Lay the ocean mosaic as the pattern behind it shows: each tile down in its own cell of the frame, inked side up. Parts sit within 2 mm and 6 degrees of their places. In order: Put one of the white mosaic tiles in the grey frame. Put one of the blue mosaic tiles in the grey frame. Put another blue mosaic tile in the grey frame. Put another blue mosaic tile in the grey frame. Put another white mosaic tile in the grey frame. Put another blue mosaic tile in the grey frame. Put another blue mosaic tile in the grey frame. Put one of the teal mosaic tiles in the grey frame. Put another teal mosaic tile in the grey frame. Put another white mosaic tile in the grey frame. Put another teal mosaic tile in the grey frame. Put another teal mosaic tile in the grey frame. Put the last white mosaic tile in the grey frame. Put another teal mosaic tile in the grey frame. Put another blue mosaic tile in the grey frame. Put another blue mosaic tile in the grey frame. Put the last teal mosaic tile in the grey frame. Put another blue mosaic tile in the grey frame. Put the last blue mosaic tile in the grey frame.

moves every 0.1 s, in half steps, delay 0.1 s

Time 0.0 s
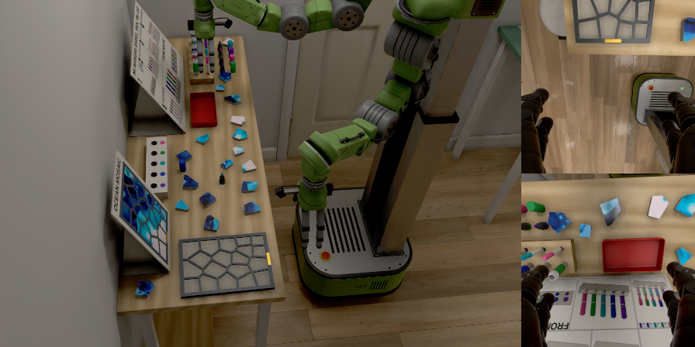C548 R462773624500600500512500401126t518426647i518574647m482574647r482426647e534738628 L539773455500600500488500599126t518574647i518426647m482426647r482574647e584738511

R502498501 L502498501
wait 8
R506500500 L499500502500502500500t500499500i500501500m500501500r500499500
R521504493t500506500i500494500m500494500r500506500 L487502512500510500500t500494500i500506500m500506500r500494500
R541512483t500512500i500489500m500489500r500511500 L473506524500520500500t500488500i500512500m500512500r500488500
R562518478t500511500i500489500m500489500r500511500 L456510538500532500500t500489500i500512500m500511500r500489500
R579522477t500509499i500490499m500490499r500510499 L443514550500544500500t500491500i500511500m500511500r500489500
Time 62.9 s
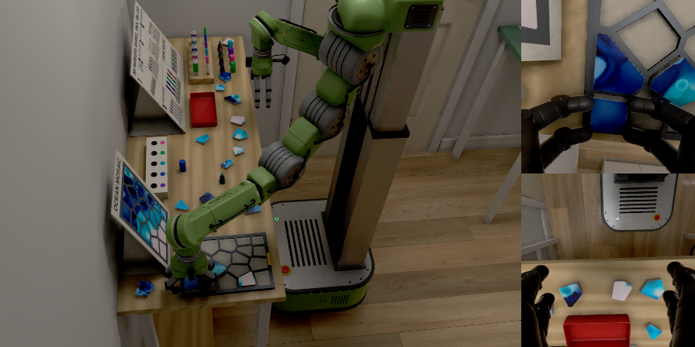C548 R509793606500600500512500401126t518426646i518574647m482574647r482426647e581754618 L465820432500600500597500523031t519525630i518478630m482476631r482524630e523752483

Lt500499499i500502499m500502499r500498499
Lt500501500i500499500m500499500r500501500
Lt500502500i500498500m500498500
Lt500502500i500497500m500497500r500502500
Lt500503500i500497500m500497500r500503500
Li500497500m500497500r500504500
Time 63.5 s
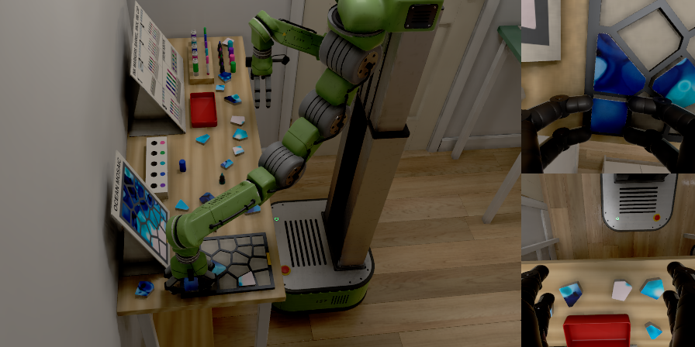C548 R509793606500600500512500401126t518426646i518574647m482574647r482426647e581754618 L465820432500600500597500523035t519527630i518476630m482474630r482525630e523752483

Li500497500r500502500
Li500497500m500499500
hold
hold
L502490501t500499501
L502482501
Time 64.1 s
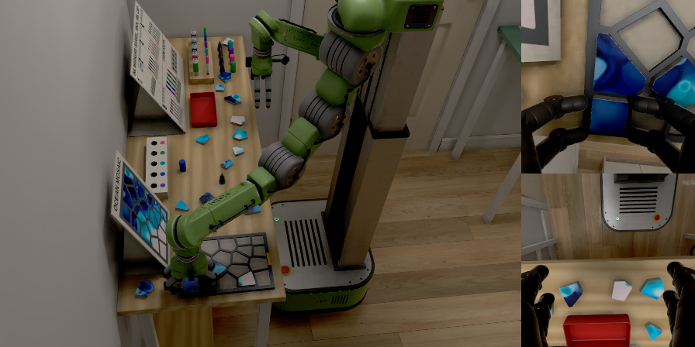C548 R509793606500600500512500401126t518426646i518574647m482574647r482426647e581754618 L465820432500600500597500523041t519529630i518472630m482472631r482528630e523752483

L501472502
R500496500t500504501i500497500m500497500r500503500 L501464502
R491486496500506500500t500510501i500491500m500491500r500509500 L499456504
R477476490500510500500t500512500i500489499m500489499r500511499 L497446511
R455476479498516501500t500510499i500490499m500490499r500510499 L492436527
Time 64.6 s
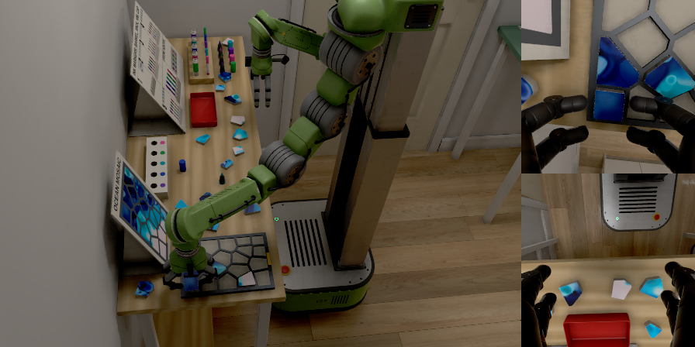C548 R508791605500600500509500400118t518433647i518567647m482567647r482433647e578754618 L464811432499600500597501523040t519528631i518472630m482472631r482528630e523751483

R434482470498520501500t500506499i500490499m500490499r500510499e426494492 L484430543e498496507
R416490464501524502500t500505500i500488500m500488500r500512500 L475436564
R405496461501526502500t500505500i500488500m500488500r500512500 L470444582
R397498463499528502500t500506500i500487498m500487498r500513498 L471458594
R394496468498528501500t500507500i500488493m500488493r500512493 L472468598
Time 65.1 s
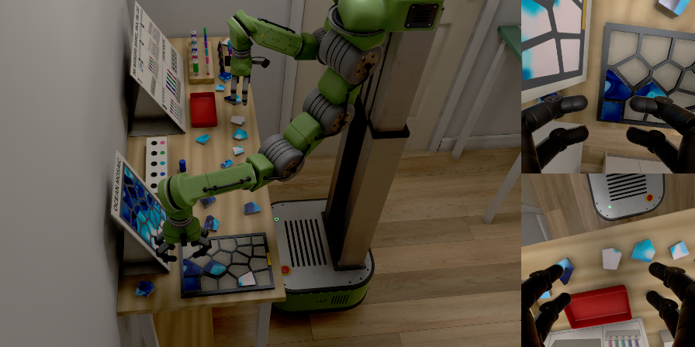C548 R487789596500600501488501401089t518445647i518549646m482549646r482451646e553754614 L459796448499600499597501523040t519528631i518472630m482472631r482528630e522751491

R393496476499528502500t500508500i500487488m500487488r500513488 L475478604
R394498488499528502500t500509499i500494493m500494493r500506493 L480486606
R394498507499528502500t500509495i500496493m500496493r500504493 L485494607
R398496529499528502500t500509491i500498496m500498496r500502496 L491498608
R414496558499528504500t500507492 L501498607
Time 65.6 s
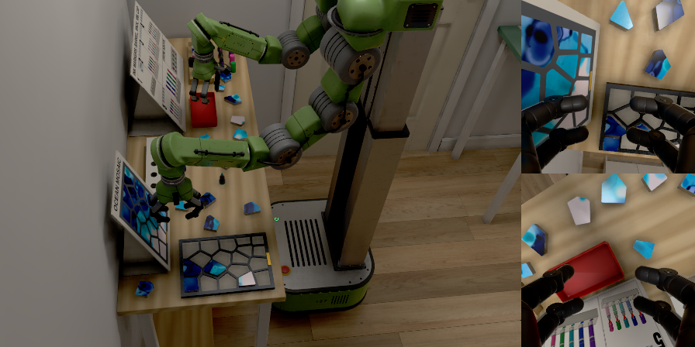C548 R459789593501600500464501407060t518459643i518534634m482534634r482466634e526753608 L453792475499600499597501523040t519528631i518472630m482472631r482528630e523753502

R435498583499528504500t500505493 L511498607
R462498601501528502500t500504495 L527500605
R483498610501528502500t500502500i500497499m500497499r500503499 L544498598
R499500614501528502500t500504501i500492498m500492498r500508498 L562498587
R508498611501528502500t500500498i500501500m500501500r500499500 L575500574
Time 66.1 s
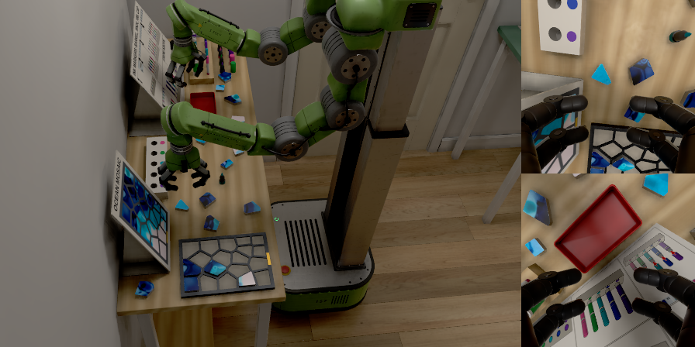C548 R446788616501600499441500419050t518466635i518532632m482532632r482468632e518753615 L459791501499600499597501523040t519528631i518472630m482472631r482528630e533756512

R517498611502528501500i500503501m500503501r500497501 L589502557
R522500610502530501500 L598502543
R528500608502528499500 L603500529
R530498606502528499500 L606500518
R532498605502528499500 L609502507
